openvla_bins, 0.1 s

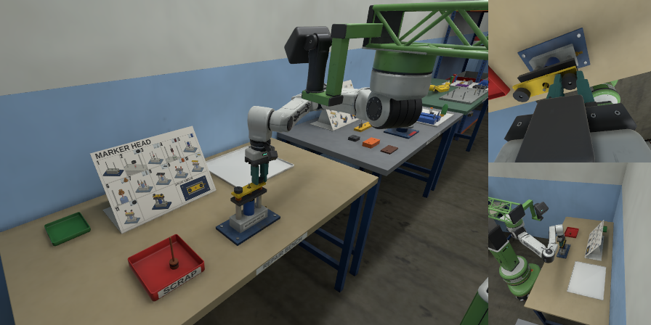R 54 59 1016, 0 89 45, 82 -26 51, 27. Base. Camera 1484, 0 -89 -45

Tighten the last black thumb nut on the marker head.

128 128 128 128 128 128 182 128 128 128
